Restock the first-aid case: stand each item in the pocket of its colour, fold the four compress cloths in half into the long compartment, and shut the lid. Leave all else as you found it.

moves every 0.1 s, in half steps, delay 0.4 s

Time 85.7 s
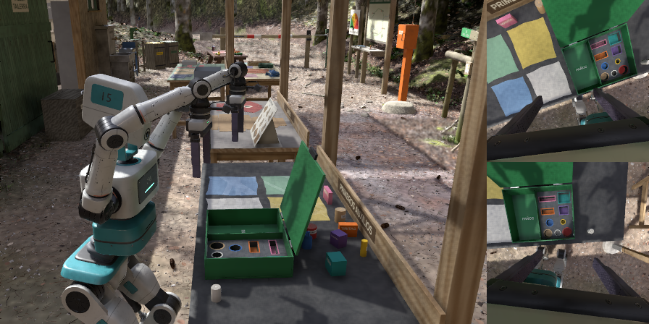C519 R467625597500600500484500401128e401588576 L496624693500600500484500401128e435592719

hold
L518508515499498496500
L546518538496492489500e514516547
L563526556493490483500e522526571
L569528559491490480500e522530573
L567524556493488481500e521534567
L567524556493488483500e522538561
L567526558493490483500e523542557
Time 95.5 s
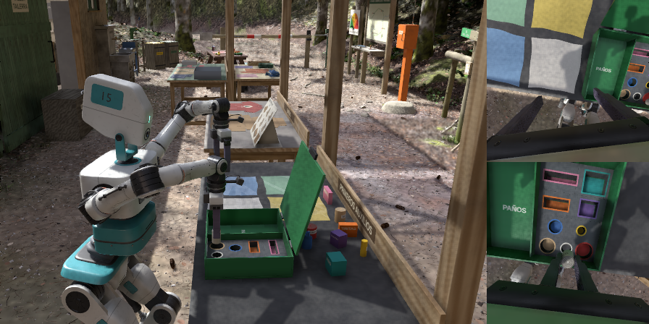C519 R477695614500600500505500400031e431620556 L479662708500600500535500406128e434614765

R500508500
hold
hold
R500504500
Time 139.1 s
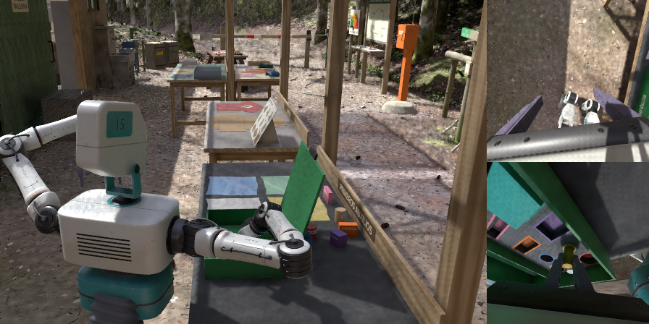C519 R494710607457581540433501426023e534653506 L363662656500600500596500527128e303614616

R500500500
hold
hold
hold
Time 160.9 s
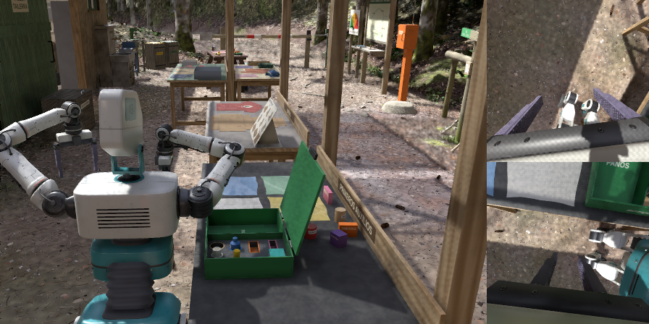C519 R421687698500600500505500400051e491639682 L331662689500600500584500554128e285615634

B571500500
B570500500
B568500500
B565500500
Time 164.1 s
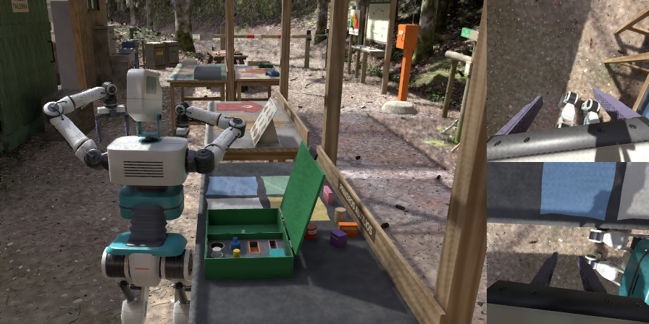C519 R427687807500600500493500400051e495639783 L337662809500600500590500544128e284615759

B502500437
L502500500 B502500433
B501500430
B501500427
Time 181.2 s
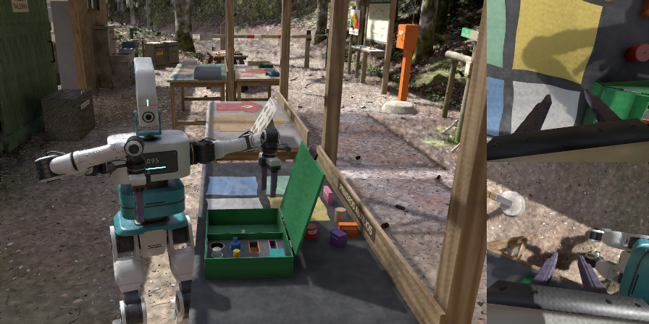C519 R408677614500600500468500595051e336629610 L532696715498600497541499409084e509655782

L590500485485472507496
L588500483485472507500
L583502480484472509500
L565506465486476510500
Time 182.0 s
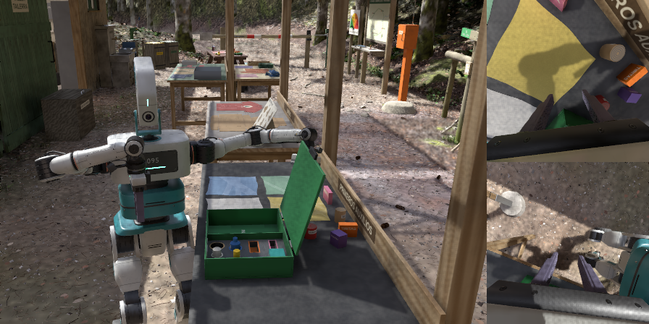C519 R408677614500600500468500595051e336629610 L570697712489595471576489436072e517648774

L499512433497494508500
L499512435497494508500
L499512435497494508500
L499512435497494508500
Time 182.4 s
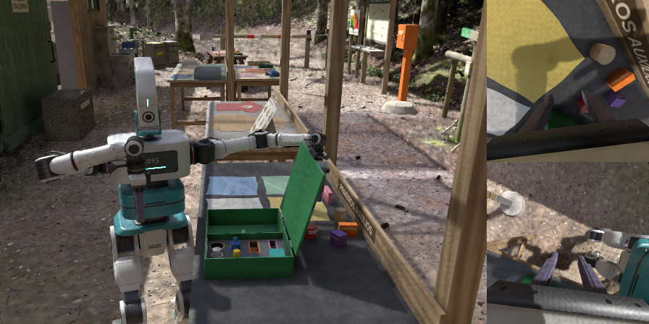C519 R408677614500600500468500595051e336629610 L575699699486593465583492445072e524649765

L499512433497494508500
L499512435497494506500
L499512435495494505500
L498508455497494506500
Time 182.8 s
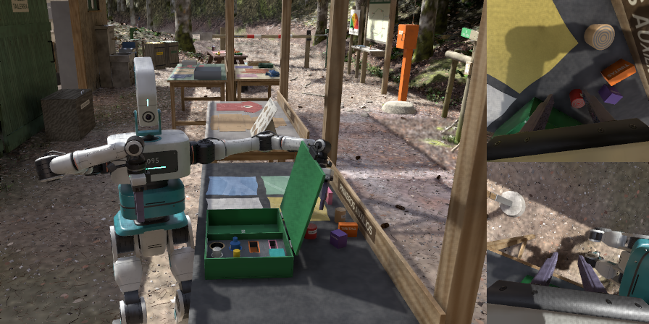C519 R408677614500600500468500595051e336629610 L575702685482591462586496449072e529649757

hold
L500500498
hold
hold
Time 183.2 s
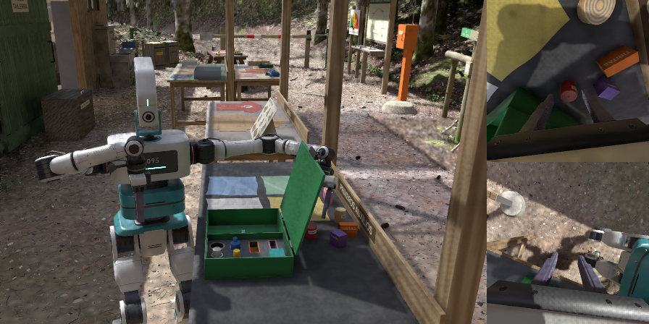C519 R408677614500600500468500595051e336629610 L575705670479589459588499453072e533649747

L496508497
L493520493
L490528488498502500500
L488530486
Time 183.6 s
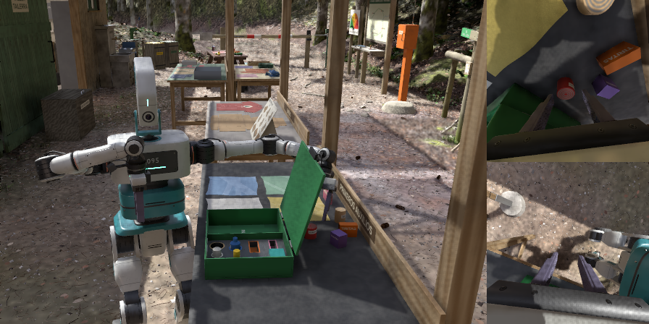C519 R408677614500600500468500595051e336629610 L575705668478588458589500454072e533649746

L488530488
L490530488
L493522493
hold
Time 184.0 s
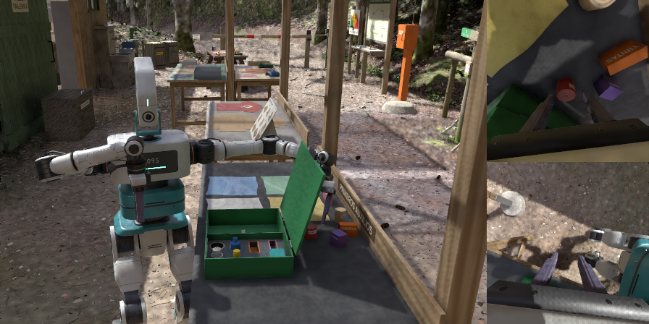C519 R408677614500600500468500595051e336629610 L573709666478588458589500454072e533649746

hold
hold
hold
L500500500500500500497
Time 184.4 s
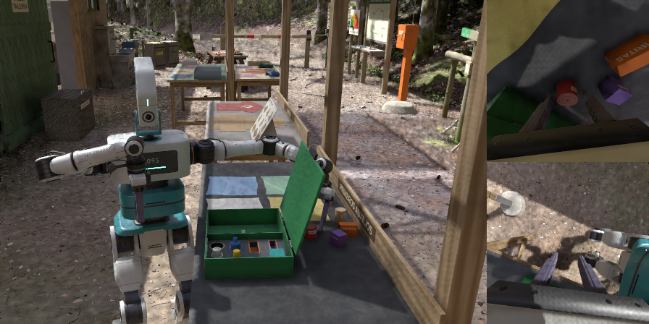C519 R408677614500600500468500595051e336629610 L571715664478588458589500454072e533650746

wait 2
L500500500500500500497
hold
L500500500500500500497
hold
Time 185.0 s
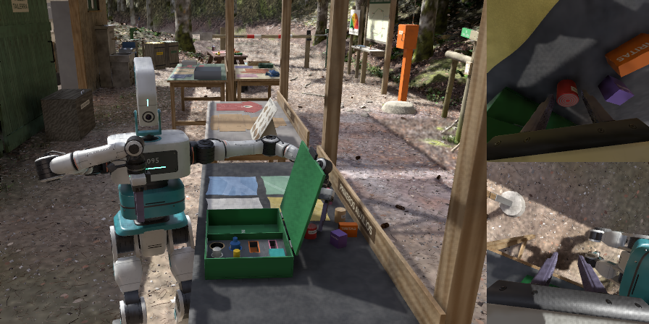C519 R408677614500600500468500595051e336629610 L571715664478588458589500454069e533650746

L500500500500500500497
hold
L500500500500500500497
hold
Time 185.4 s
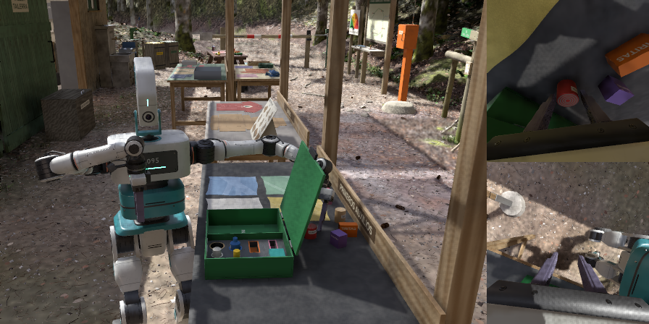C519 R408677614500600500468500595051e336629610 L571715664478588458589500454063e533650746

L500500500500500500497
hold
L500500500500500500497
hold
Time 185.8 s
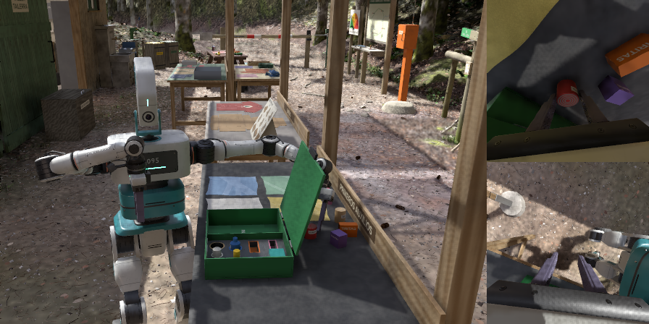C519 R408677614500600500468500595051e336629610 L571715664478588458589500454057e533650746

L500500500500500500497
hold
hold
L500500500500500500497
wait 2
L503484507
L506468521
L508468548
L507478574
L507484590e478498555
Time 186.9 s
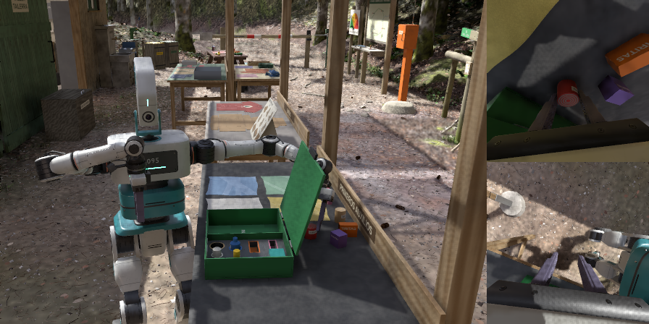C519 R408677614500600500468500595051e336629610 L571715664478588458589500454052e533650746

L504486594e474500556
L504488592e475504550
L504490592
L498490591
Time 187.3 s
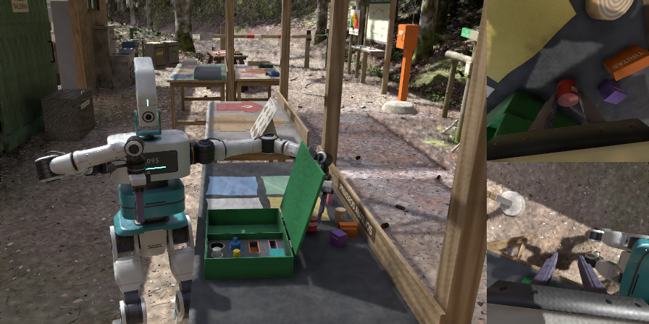C519 R408677614500600500468500595051e336629610 L573709674478588458589500454052e531649752

L485486585
L454480555
L427476524
L412476505
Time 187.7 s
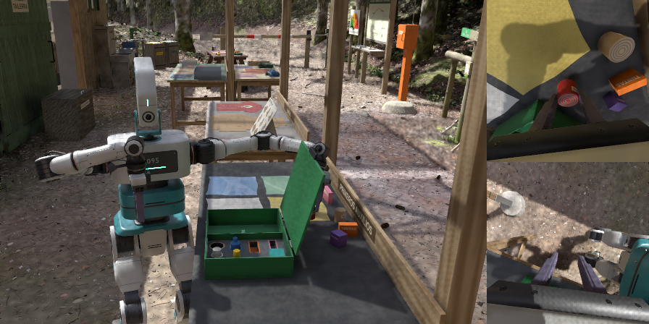C519 R408677614500600500468500595051e336629610 L574706694478588458589499454052e525649764

L409476497e451502546
L408476494e452502541
L408476494e453500537
L408476494e454500533
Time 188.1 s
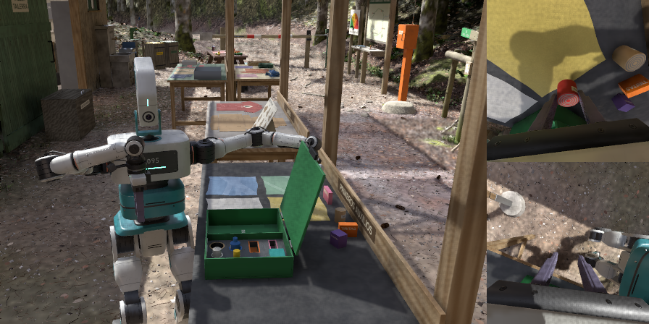C519 R408677614500600500468500595051e336629610 L565702707479588458589499454052e516648776

L408476492e452500532
L408476490e455498527
L411476485e462500522
L419484466500504502500e489498504
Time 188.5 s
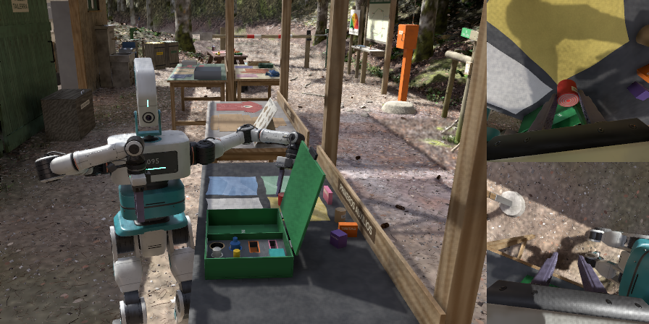C519 R408677614500600500468500595051e336629610 L545697707479588458589499454052e504647786

L431490443500506502500e520496487
L444496425500508502500
L453498419500510502500
L458500416500510502500
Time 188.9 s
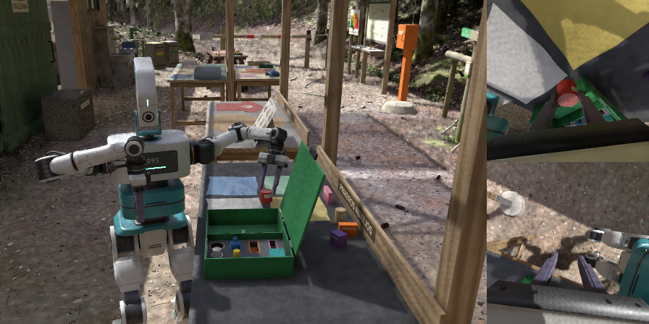C519 R408677614500600500468500595051e336629610 L525692705479588458589499454052e494647792

L460500416498510500500
L460500416498510500500
L458500416498508502500
L458500416498508500500
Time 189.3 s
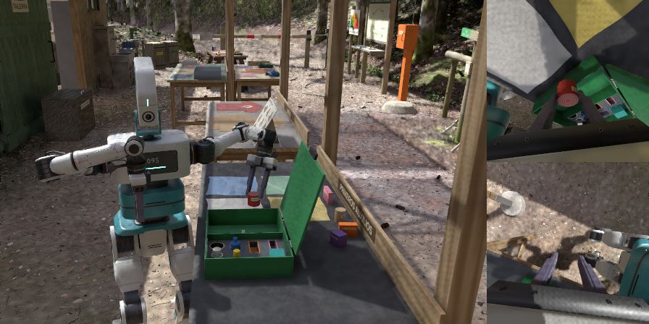C519 R408677614500600500468500595051e336629610 L512691690476588460586500449052e503645787

L460500416498508500500
L460500416500508500500
L462500416500510500500
L467500419498510500500
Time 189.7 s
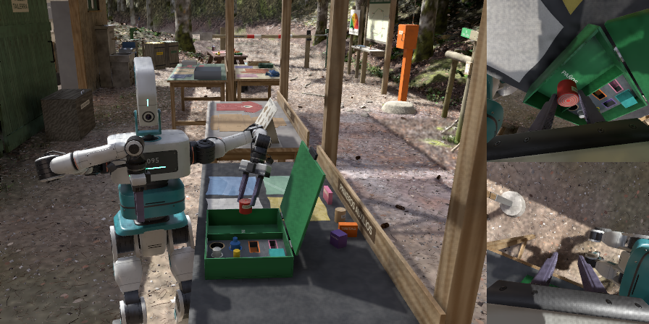C519 R408677614500600500468500595051e336629610 L503691672473588462582500443052e519644772

L473502422498508500500
L476502425498508500500
L480502426498508502500
L482502426500508500500e505512412
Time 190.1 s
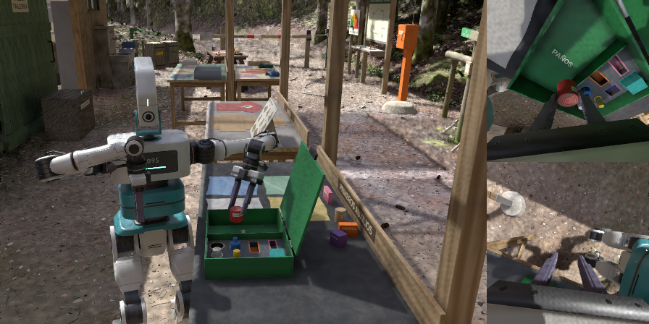C519 R408677614500600500468500595051e336629610 L494691653471589464578500437052e532647749

L480502426500508500500e499504411
L481500424498510500500
L482500426498510500500
L482500426498508500500
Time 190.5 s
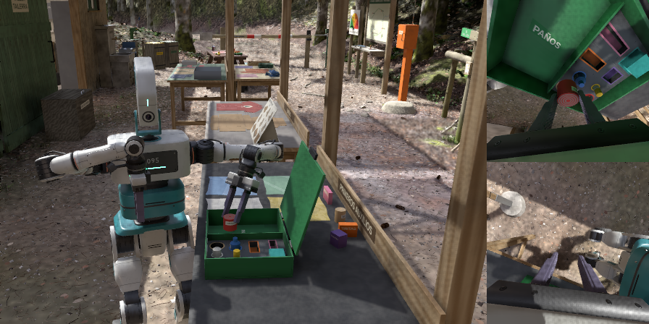C519 R408677614500600500468500595051e336629610 L488692636468588465573500432052e536652727

L480502426498508500500
L480502426498508500500
L482504428498508500500
L485516445498506500500
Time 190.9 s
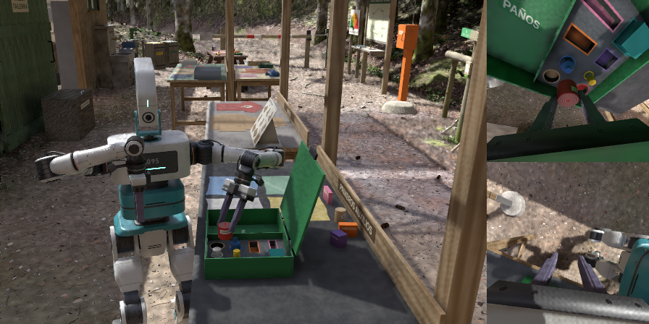C519 R408677614500600500468500595051e336629610 L484692620466588468568501427052e535653708

L488528463
L492536478
L494538489500500500500
L496526497
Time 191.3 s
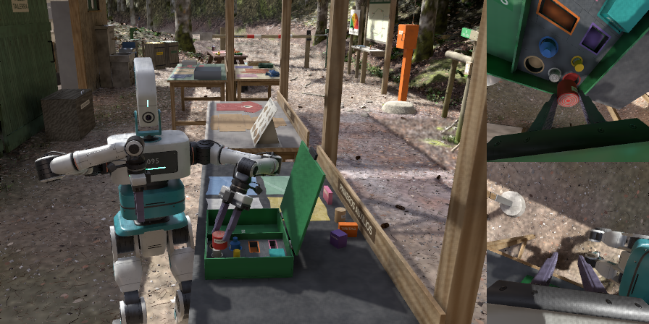C519 R408677614500600500468500595051e336629610 L479693604463588471563500423052e530654691

hold
L502500500498500500500
hold
hold
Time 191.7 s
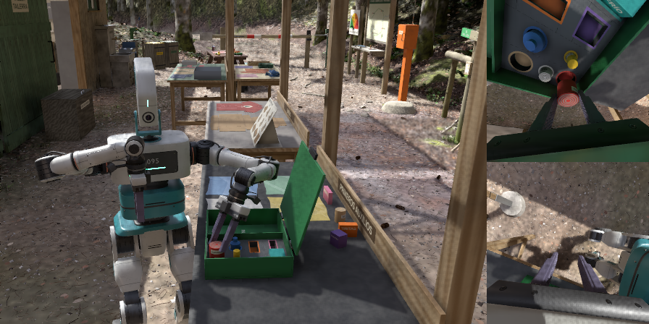C519 R408677614500600500468500595051e336629610 L477700598463588471562500422052e527657686

L500502500
L502508502
L502510502
L502510500
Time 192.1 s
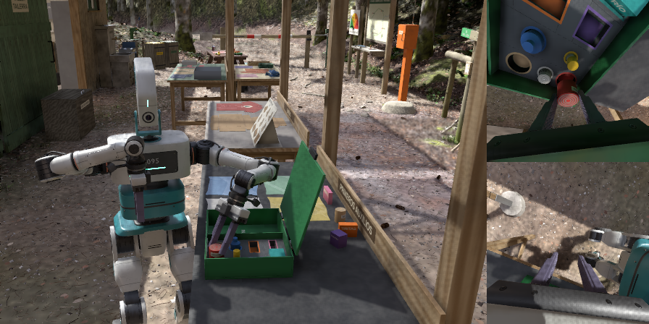C519 R408677614500600500468500595051e336629610 L477702598463588471562500422052e527658687

L500512500
L500512500
L500510500
L500510500
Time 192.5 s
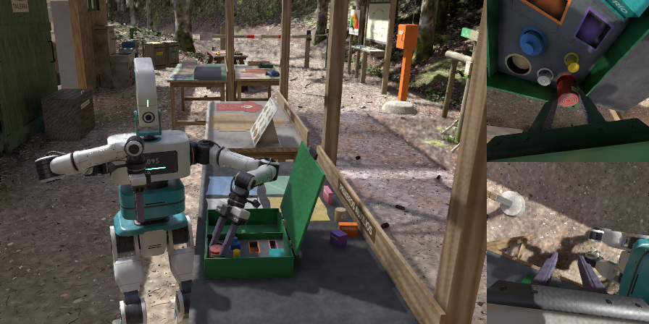C519 R408677614500600500468500595051e336629610 L477703598463588471562500422052e528658687

L500512500
L500512500
L500510500
L500510500
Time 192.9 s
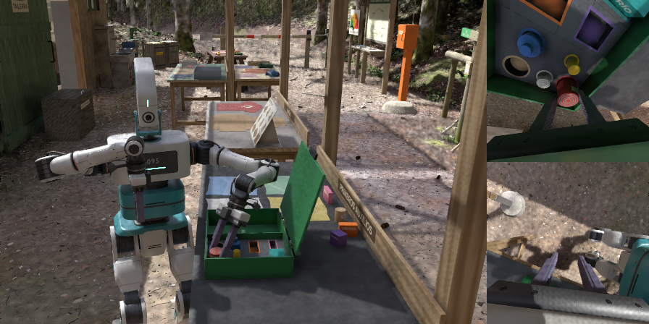C519 R408677614500600500468500595051e336629610 L478706598463588471562500422052e528659688

L500512500
L500512500
L500510500
L500510500
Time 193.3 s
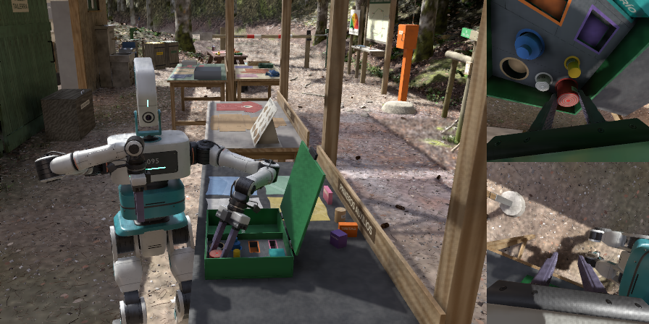C519 R408677614500600500468500595051e336629610 L478708598463588471562500422052e528660688

L502512500
L502512500
L500510500
L500510500
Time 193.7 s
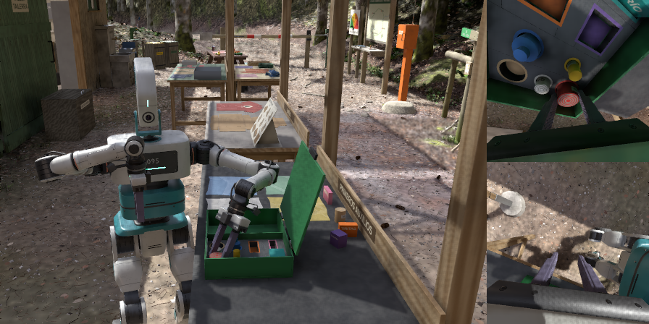C519 R408677614500600500468500595051e336629610 L477711598463588471562500422052e527661688

L500508500
L500500500
hold
hold
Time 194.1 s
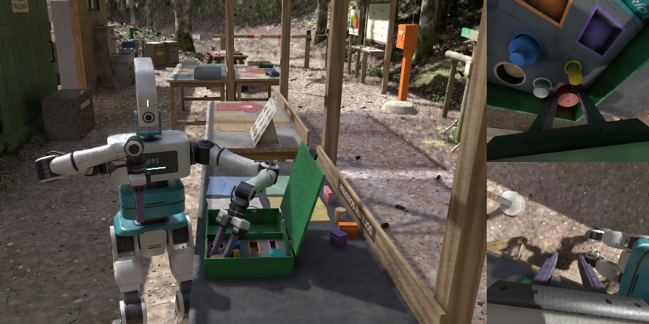C519 R408677614500600500468500595051e336629610 L478713598463588470562500422052e527662688

hold
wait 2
L500500500500500500504
hold
hold
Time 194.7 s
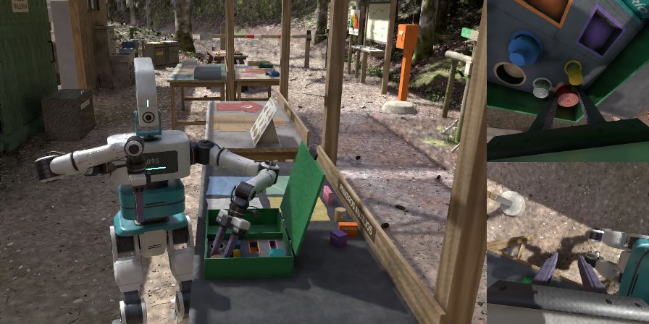C519 R408677614500600500468500595051e336629610 L478713598463588470562500422052e527662688

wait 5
L504478503
L507454507
L508444510
L510446512
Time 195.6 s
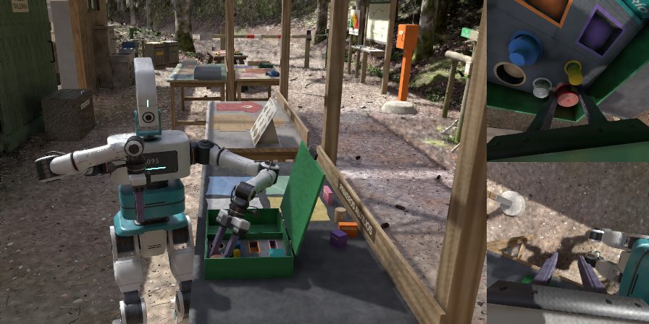C519 R408677614500600500468500595051e336629610 L478713598463588470562500422056e527662688

L512452524500498500500
L517458542502494498500
L521472565502490498500
L525488581505490497500
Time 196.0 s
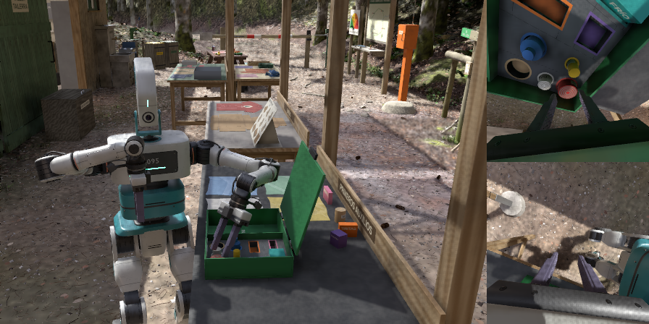C519 R408677614500600500468500595051e336629610 L479704600463588470562500422056e528659689

L525496588505488497500
L524496587505488497500
L523498589507488497500
L525498590507488497500
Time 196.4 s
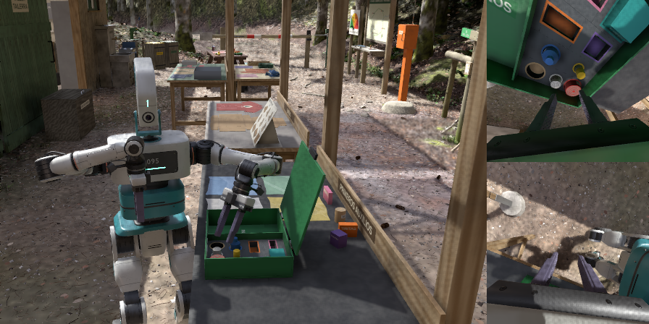C519 R408677614500600500468500595051e336629610 L483696611466589469566499425056e532656697

L525498590505488497500
L525498590505488497500
L527498588507488497500
L532498587505488497500
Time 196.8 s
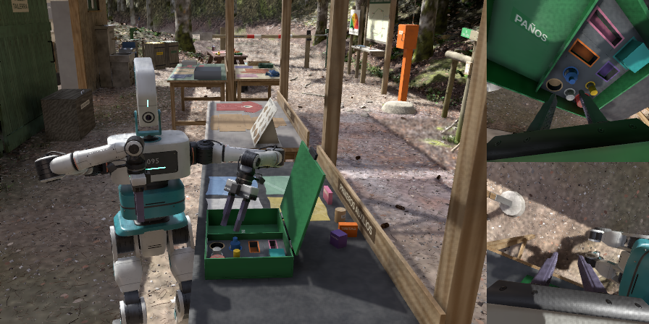C519 R408677614500600500468500595051e336629610 L489695630472591469573500432056e536654715

L536500583504490499500
L541502582502490498500
L543502580502490498500e454486600
L543502580502490498500e447492594
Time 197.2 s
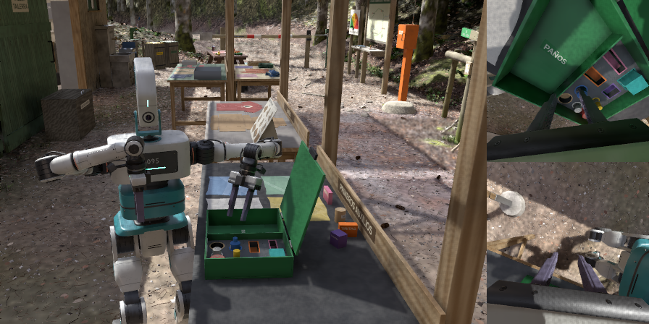C519 R408677614500600500468500595051e336629610 L495694650477592469579499439056e535650737

L545502579502490498500e442496587
L545504581502490498500
L545502581502490498500
L545502581502490498500
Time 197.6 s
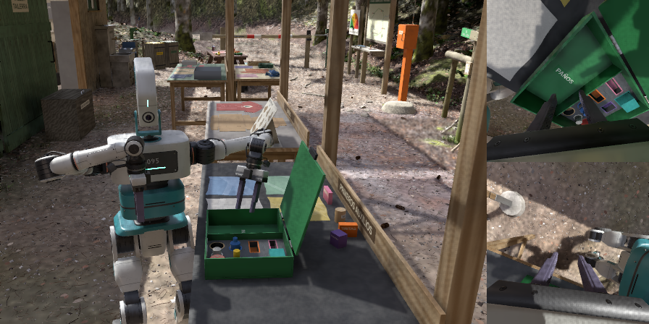C519 R408677614500600500468500595051e336629610 L504695668481593468584499446056e527646760

L543502580502490498500
L545504581502490498500
L545502579502490498500
L550502576502490498505e450510532
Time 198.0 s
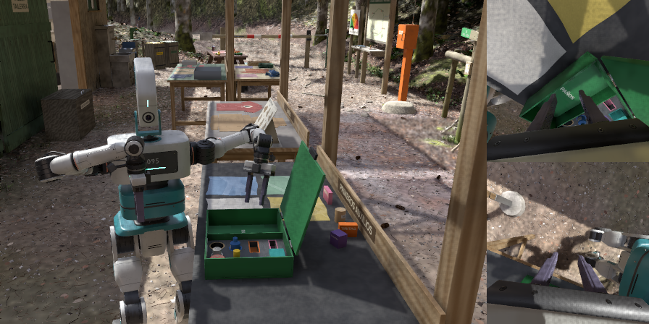C519 R408677614500600500468500595051e336629610 L514695685485593467588498453056e513645779

L563502560498488500500e471512517
L576504542498486502511e498504502
L586504521496486501500e520502489
L590502505496486501517e536500480
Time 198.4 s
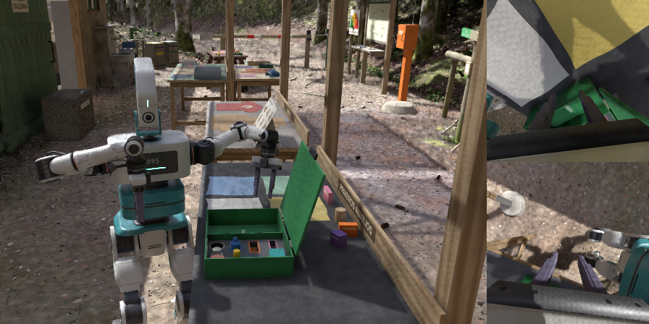C519 R408677614500600500468500595051e336629610 L524696703488594467591498460056e498645790

L593502500493486503500e541502477
L594502498493486503506e543506473
L594502498494484501500
L592502498494484501506
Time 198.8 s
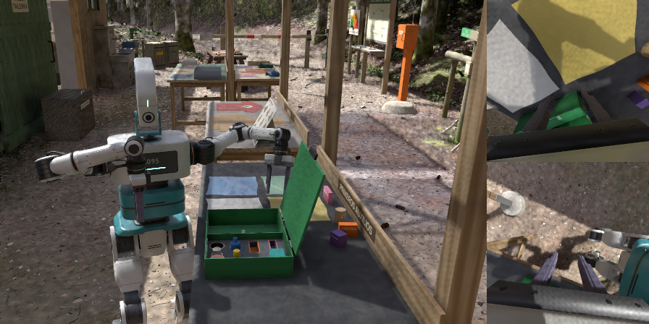C519 R408677614500600500468500595051e336629610 L541696711490592462595498469073e496647791

L590504493493486503500
L588504485494486501500
L574506472494490499500
L557508461495494495500
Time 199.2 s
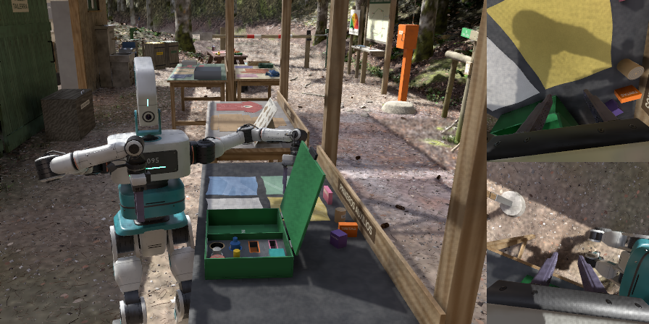C519 R408677614500600500468500595051e336629610 L562696711492590457598499480085e506647785

L549510454495496493500
L547512451497494495500e531512463
L545512449497496495500
L545510449495496495500
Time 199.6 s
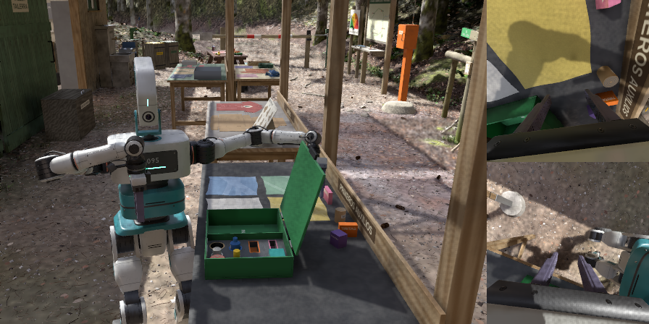C519 R408677614500600500468500595051e336629610 L579698706494587452599500488085e516647775

L545512451495496495500
L545512451495496495500
L543512451495496495500
L543512451495496495500
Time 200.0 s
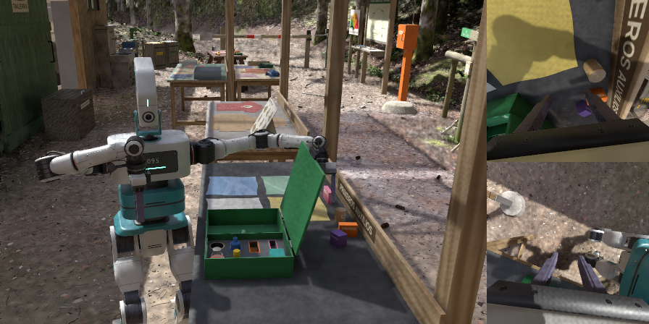C519 R408677614500600500468500595051e336629610 L589700696498586449599496490085e523649766

L545512451495496495500
L545512451497496495500
L545512451497496495500
L542510455494496497500
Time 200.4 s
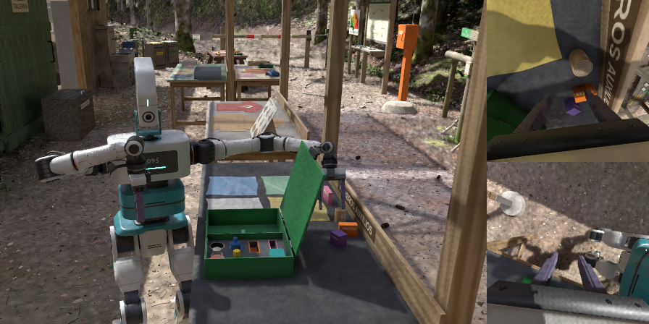C519 R408677614500600500468500595051e336629610 L598703685502584446600493493085e529649756

L525506474496498497500
L510502492
L502498500
hold
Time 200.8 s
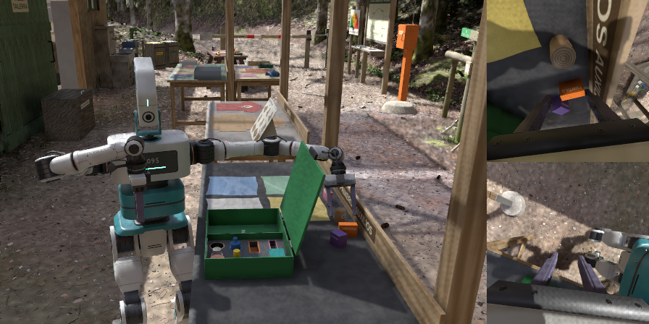C519 R408677614500600500468500595051e336629610 L608706674505582443599491496085e534650742

L500502500
L501510494
L502520486
L503524482
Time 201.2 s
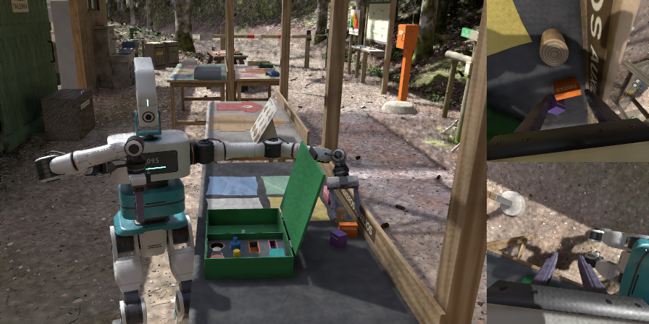C519 R408677614500600500468500595051e336629610 L610706672506581442599490497085e535650737

L503526482500498500500
L503524484
L503522484
L502514490
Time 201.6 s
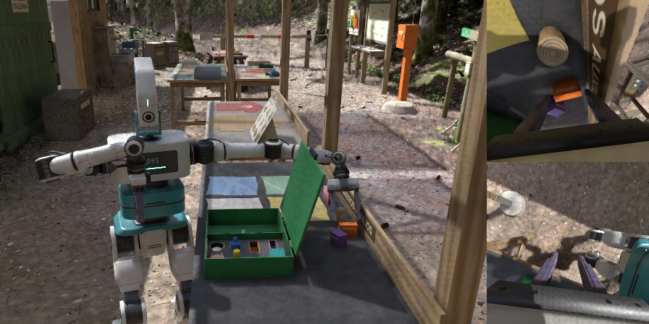C519 R408677614500600500468500595051e336629610 L610709670506581442599490497085e536651735

hold
hold
hold
L500500500500500498497
